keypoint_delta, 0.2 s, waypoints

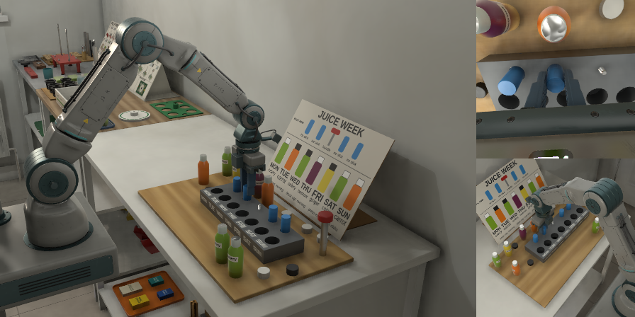R 32 653 1342, 1 100 0, 49 0 -87, 23. Base. Camera 1576, 0 38 92, 100 -1 0

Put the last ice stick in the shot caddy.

R500500500491501517510500484
